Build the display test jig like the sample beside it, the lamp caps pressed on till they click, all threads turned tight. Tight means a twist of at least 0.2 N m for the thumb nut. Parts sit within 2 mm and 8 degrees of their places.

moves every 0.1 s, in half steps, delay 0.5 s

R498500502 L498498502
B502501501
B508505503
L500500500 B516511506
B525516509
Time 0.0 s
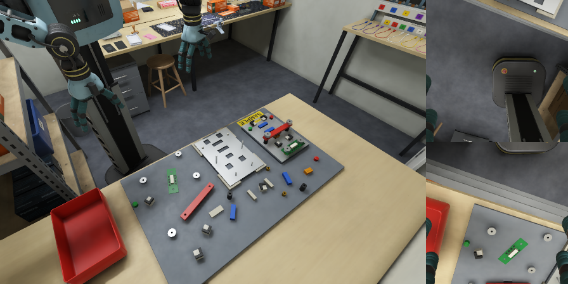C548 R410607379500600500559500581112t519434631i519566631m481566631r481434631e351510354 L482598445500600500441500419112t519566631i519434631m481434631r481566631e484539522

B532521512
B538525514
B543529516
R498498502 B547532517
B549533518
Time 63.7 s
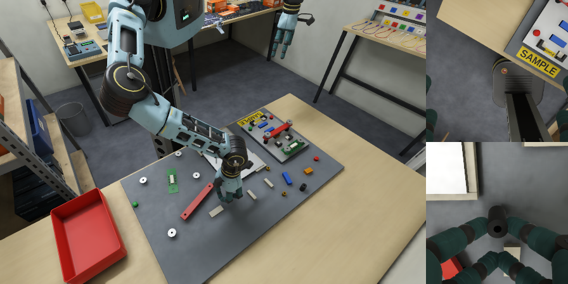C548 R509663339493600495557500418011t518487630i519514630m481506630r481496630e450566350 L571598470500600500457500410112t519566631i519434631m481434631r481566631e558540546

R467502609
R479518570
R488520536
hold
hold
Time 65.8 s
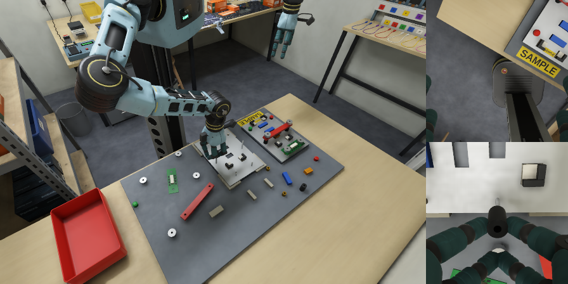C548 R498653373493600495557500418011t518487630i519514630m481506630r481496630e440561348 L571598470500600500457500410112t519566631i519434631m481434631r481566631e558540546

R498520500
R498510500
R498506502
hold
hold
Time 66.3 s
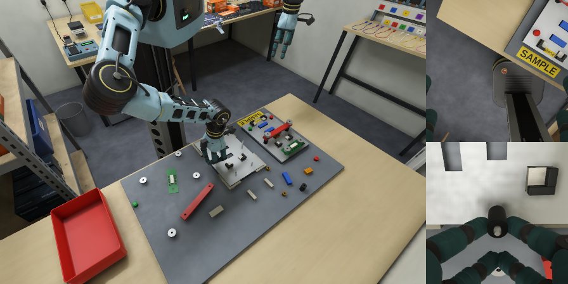C548 R498661374493600495557500418011t518487630i519514630m481506630r481496630e443564349 L571598470500600500457500410112t519566631i519434631m481434631r481566631e558539546

hold
R498498500t500506498i500490496m500491496r500509496
Rt501500500i500501500m500499500r500499500
Rt500498500i500502500m500502500r500498500
Rt500496500i500504500m500504500r500496500
Rt500493500i500506500m500511500r500489500
Rt500493500i500507500m500511500r500488500
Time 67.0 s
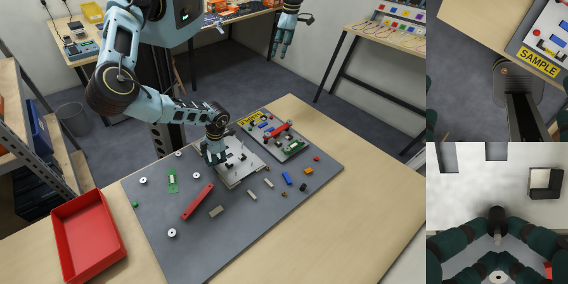C548 R498663374494600494557499418011t518487630i519514630m481506630r481496630e444565349 L571598470500600500457500410112t519566631i519434631m481434631r481566631e558539546

R498498502t500497500i500502500r500489500
Rm500505500
R498496502t500500501i500500501m500504500r500495500
R498492500r500497500
R487490494
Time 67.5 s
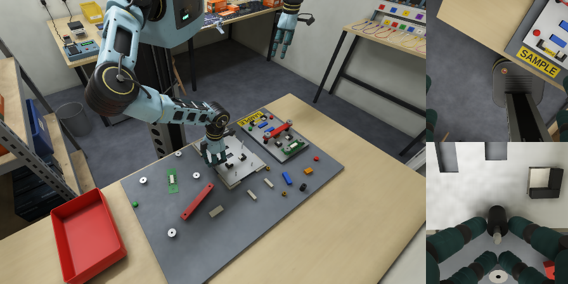C548 R498663373494600494557499418019t519483630i519518630m481510631r481491631e443565349 L571598470500600500457500410112t519566631i519434631m481434631r481566631e558540546

R465492481
R429496463
R392498444
R363498428
R348498421500500502500
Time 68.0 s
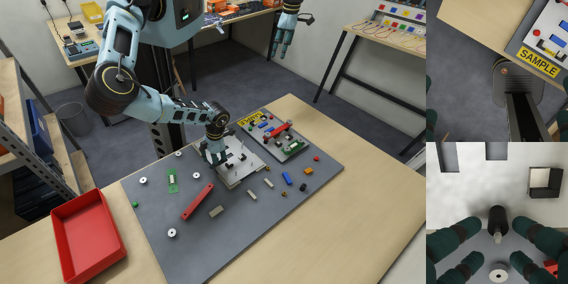C548 R498662373494600494557499418027t519479631i519521631m481520631r481479631e443565349 L571598470500600500457500410112t519566631i519434631m481434631r481566631e558539546

R343498417
R343498417
R343498417
R343498415500502502500
R346496419e452450528
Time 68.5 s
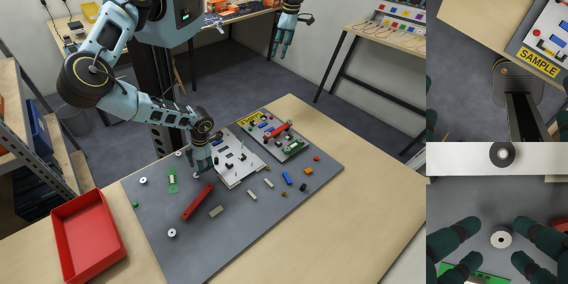C548 R482662365494600494557499418027t519479631i519522632m481521631r481478631e429558349 L571598470500600500457500410112t519566631i519434631m481434631r481566631e558540546

R350496420e460460527
R376496433
R412498453
R447498474
hold
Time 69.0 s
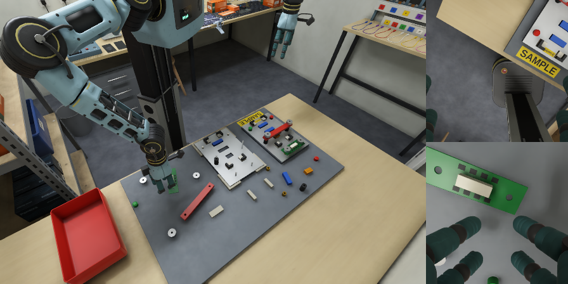C548 R450662346493600495557500418027t519479631i519522632m481521631r481478631e411543354 L571598470500600500457500410112t519566631i519434631m481434631r481566631e558540546

hold
hold
hold
R500510500
R502522500
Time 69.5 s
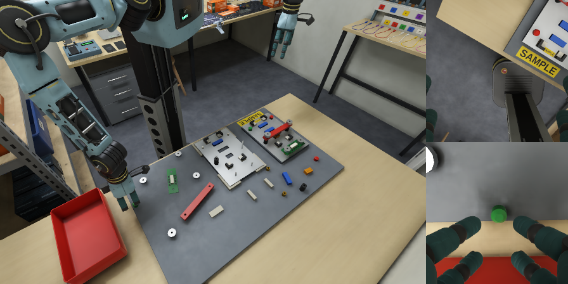C548 R427662333493600495556500417027t519479631i519522632m481521631r481478631e406538357 L571598470500600500457500410112t519566631i519434631m481434631r481566631e558539545

R502536500
R502540500t500506499i500494499m500496500r500505500
R502536500
R500526502t500506500i500494500m500496500
R498514502t500504500i500495500m500496500r500505500
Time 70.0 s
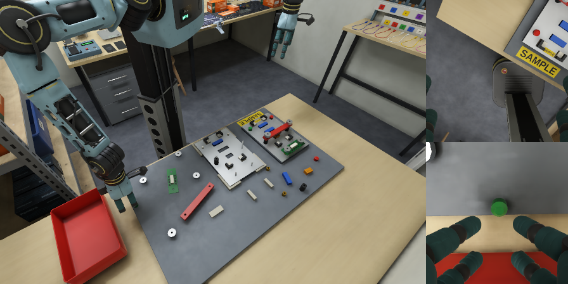C548 R426662332493600495556500417027t519479631i519522632m481521631r481478631e406538357 L571598470500600500457500410112t519566631i519434631m481434631r481566631e558539545

Rt500504500i500496500m500496500r500505500
Rt500499500i500501500m500496500
Rt500499500i500501500m500496500r500505500
Rm500496500r500505500
Rm500496500
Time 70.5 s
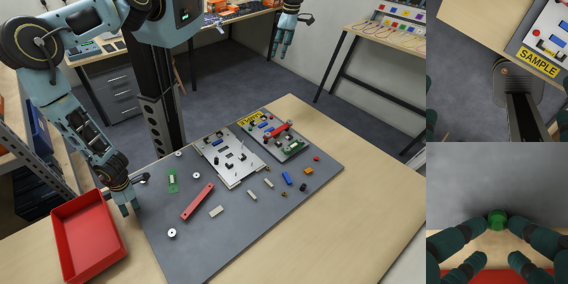C548 R426670331493600495556500417016t519484631i519517631m481518631r481483631e410543354 L571598470500600500457500410112t519566631i519434631m481434631r481566631e558539545

Rm500496500r500505500
Rm500496500r500505500
Rm500496500r500505500
Rm500498500
Rt500505499i500492498m500495498r500505498
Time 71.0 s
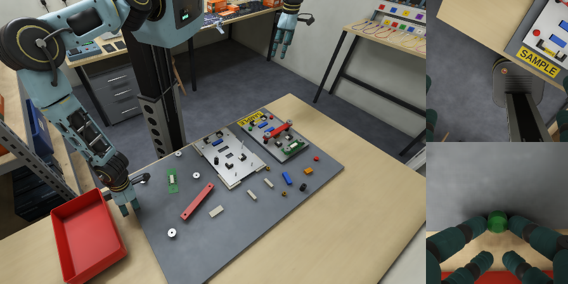C548 R426670331493600495556500417017t519484631i519517631m481512631r481489631e411544354 L571598470500600500457500410112t519566631i519434631m481434631r481566631e558539545

Rt500509497i500486495m500489495r500511494
Rt500512495i500482492m500484492r500515491
Ri500483493
R501488504
R503466506t500510496
R518448522
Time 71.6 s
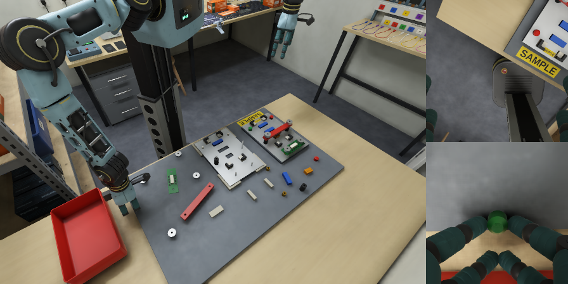C548 R426670331493600495556500417016t519484631i519517631m481508631r481494631e411544354 L571598470500600500457500410112t519566631i519434631m481434631r481566631e558539545

R542438548
R571448578
R597466604
R614484620
R623494626
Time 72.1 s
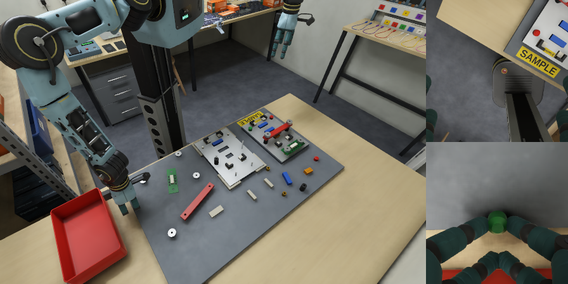C548 R426668332493600495556500417012t519486630i519515631m481507630r481496630e410542355 L571598470500600500457500410112t519566631i519434631m481434631r481566631e558539545

R625498628
R624500628
R622500631
R622498631
R619498625e616588480
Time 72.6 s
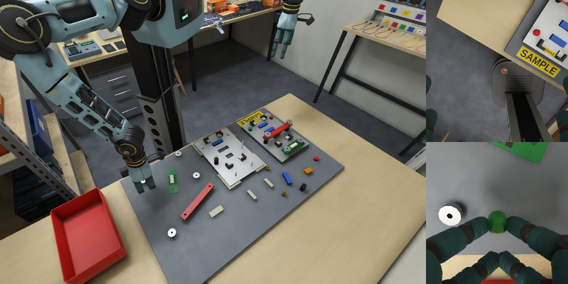C548 R441659348492600495556500417012t519486630i519515631m481507630r481496630e407538356 L571598470500600500457500410112t519566631i519434631m481434631r481566631e558539545

R610498618
R588504593
R556516562
R528520534
hold
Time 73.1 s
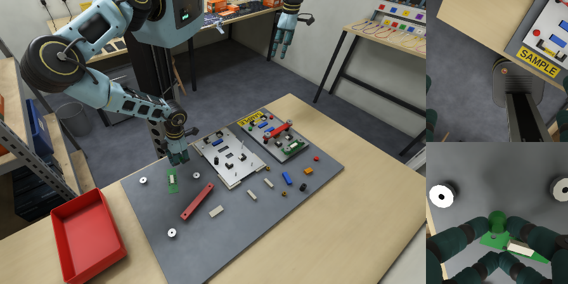C548 R467660375492600495556500417012t519486630i519515631m481507630r481496630e421553350 L571598470500600500457500410112t519566631i519434631m481434631r481566631e558539545

hold
R500502500
R500500500
hold
hold
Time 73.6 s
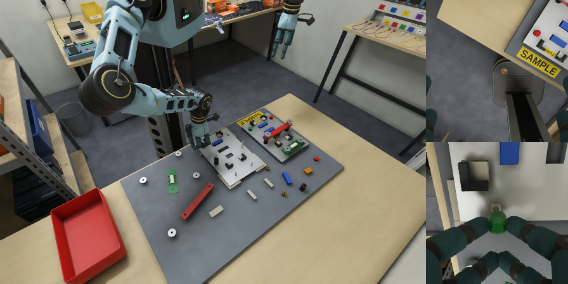C548 R483662393492600495556500417012t519486630i519515631m481507630r481496630e441567350 L571598470500600500457500410112t519566631i519434631m481434631r481566631e558539546

hold
R498502500500498498500
R498504500497498496500
R498506502
R498508502
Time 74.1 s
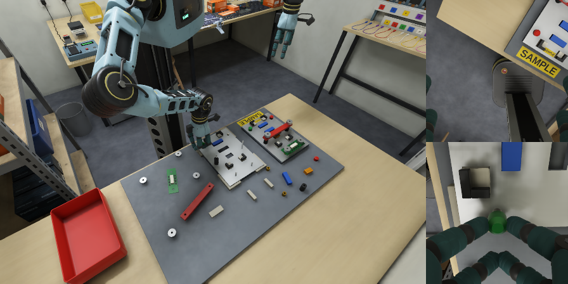C548 R484662393493600495556500417012t519486630i519515631m481507630r481496630e441568350 L571598470500600500457500410112t519566631i519434631m481434631r481566631e558539546

R498510502
R498510502
R498510502
R498510500
R498508500
R498506500
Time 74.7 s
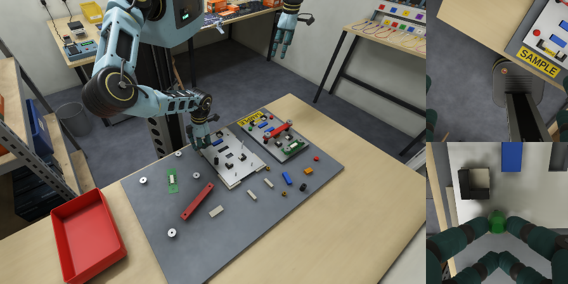C548 R484663393494600494557498418012t519486630i519515631m481507630r481496630e441568350 L571598470500600500457500410112t519566631i519434631m481434631r481566631e558539546

hold
hold
hold
Rt500505499i500491497m500492497r500507497
R498498500t500499500i500499500m500501500r500499500
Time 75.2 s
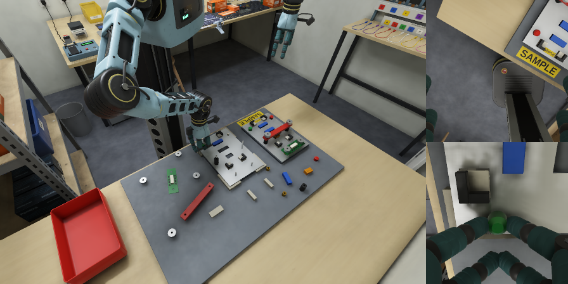C548 R484666393494600494557498418012t519486630i519515631m481507630r481496630e442569351 L571598470500600500457500410112t519566631i519434631m481434631r481566631e558539546

Rt500498500i500502500m500502500r500498500
Rt500496500i500504500m500504500r500496500
R500494502t500494500i500507500m500510500r500488500
R500490502t500493500m500510500r500487500
R500484500t500498500i500502500m500509500
R498478500t500504500i500494499m500496500r500504500
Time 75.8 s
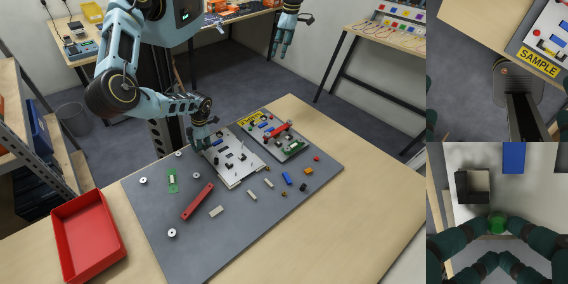C548 R484666393494600494557498418015t519485631i519516631m481508631r481495631e442569351 L571598470500600500457500410112t519566631i519434631m481434631r481566631e558539546

R498478500t500504500i500494499m500496500r500504500
R498480502502500502500t500504500r500504500
R500486502t500504500i500496500m500496500r500504500
Rt500504500i500496500m500496500
Rt500504500m500496500r500504500
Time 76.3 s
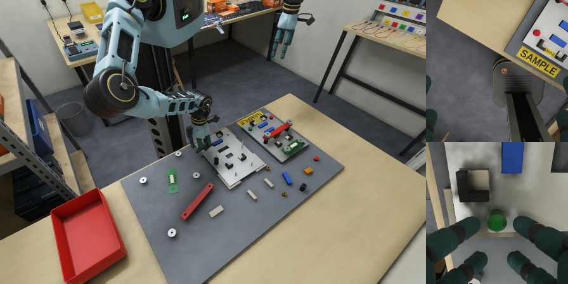C548 R484664393494600494557498418027t519479631i519522631m481518631r481482631e442569351 L571598470500600500457500410112t519566631i519434631m481434631r481566631e558539546

R498500500t500504500i500496500m500496500r500504500
R498502500t500504500i500496500m500496500r500504500
R498506500t500504500i500496500m500496500r500504500
R498510500t500504500i500496500m500496500r500504500
R498514502t500504500i500496500m500496500
